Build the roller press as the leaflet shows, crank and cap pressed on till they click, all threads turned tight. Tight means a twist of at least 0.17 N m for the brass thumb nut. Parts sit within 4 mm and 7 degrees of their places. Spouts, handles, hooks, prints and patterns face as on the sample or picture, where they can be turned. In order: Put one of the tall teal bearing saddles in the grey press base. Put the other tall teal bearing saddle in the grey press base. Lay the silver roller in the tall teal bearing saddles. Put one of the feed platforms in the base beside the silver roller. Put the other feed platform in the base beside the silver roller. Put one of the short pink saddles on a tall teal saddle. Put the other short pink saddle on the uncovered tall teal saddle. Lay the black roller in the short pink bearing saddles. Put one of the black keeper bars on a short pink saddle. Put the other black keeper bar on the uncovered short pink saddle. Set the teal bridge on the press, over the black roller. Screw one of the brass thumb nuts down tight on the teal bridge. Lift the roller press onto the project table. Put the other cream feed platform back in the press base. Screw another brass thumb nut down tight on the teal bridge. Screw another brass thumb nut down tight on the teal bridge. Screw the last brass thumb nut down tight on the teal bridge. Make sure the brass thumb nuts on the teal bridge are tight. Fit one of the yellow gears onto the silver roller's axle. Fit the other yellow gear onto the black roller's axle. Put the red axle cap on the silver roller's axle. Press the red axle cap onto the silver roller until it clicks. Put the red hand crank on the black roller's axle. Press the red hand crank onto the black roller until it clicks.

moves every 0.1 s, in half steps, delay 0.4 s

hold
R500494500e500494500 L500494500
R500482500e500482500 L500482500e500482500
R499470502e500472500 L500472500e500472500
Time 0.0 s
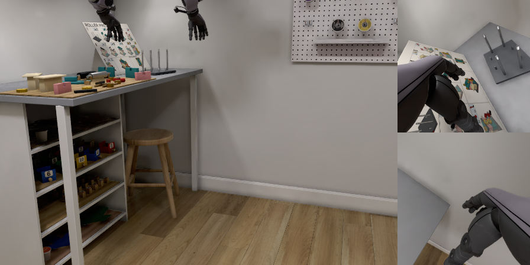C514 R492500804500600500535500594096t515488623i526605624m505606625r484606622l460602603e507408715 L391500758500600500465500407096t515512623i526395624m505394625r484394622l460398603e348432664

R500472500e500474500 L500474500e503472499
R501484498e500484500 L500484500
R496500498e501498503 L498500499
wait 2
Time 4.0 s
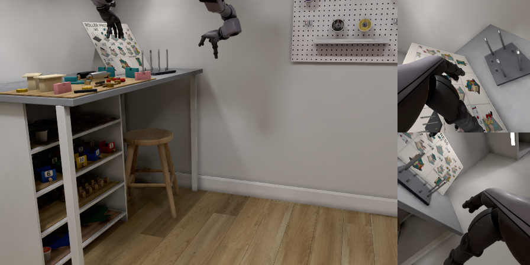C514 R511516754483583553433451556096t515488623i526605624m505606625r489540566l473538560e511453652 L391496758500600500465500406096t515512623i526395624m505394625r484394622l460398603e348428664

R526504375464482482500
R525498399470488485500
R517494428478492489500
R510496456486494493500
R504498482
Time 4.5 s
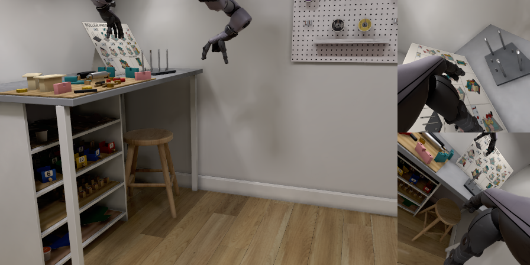C514 R518524708493599514412487545096t515488623i526605624m505606625r489540566l473538560e509455628 L391496758500600500465500407096t515512623i526395624m505394625r484394622l460398603e348428664

hold
R500500500
hold
Rt500501500i500499500m500499500
Rt500504501i500496501m500496500 L506500487499502497500
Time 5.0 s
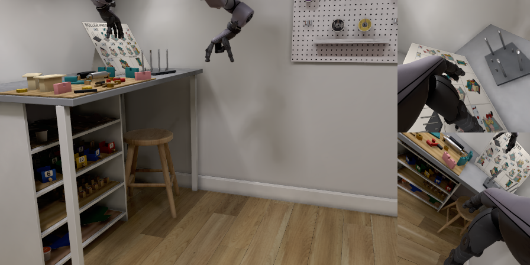C514 R522523694500600500409500541096t515488623i526605624m505606625r489540566l473538560e509453619 L391496758500600500465500406096t515512623i526395624m505394625r484394622l460398603e348428664

Rt500507501i499493501m500492500 L518498469496504494500
R498500499498502499500t500509501i499491501m500490500 L530498443494506490500
Rt500510500i499490500m500490500 L540500424491508487500
R498500499500500500500t500510500i499491500m500490500 L547500414490508484500
Rt500510500i499491500m500490500 L553500410489508481500
Rt500511500i499490500m500489500 L551500414489508481500
Rt500511500i499490500m500489500 L550500411489510481500
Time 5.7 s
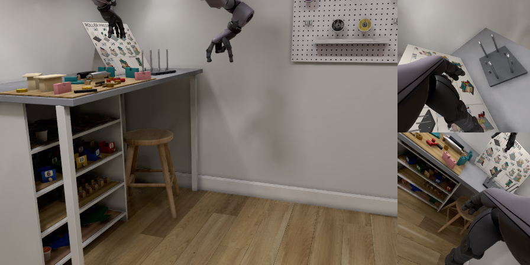C514 R522523694500600500409500542087t515495624i525597626m505598625r489540566l473538560e509453619 L395496752504600498462499407096t515512623i526395624m505394625r484394622l460398603e347427661

Rt500511500i499490500m500489500 L553500410488510483500
Rt500510500i499490500m500493500 L552500412488510483500
Rt500503500i500495500m500495500 L550500417490508484500
Rt500502500i500496500m500496500 L543500426490508484500
Rt500499500m500499500 L537500438491508487500
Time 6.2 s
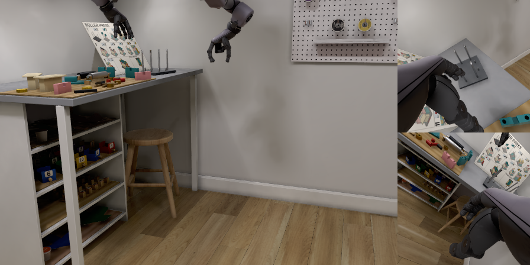C514 R522523694500600500409500542054t515512624i524581626m505581625r489540566l473538560e509453620 L409496728519597488455498411096t515512623i526395624m505394625r484394622l460398603e352425644

Rt500510498i499493498m500495498r500500499l500500498 L530500448492506489500
Rt500501500i500500499m500499500r500499500l500499500 L521500461495504491500
Rt500503500i500499500m500498500r500500499 L515500474496502494500
Rt500498501i500503501m500501501r500500501l500500501 L506500487
hold
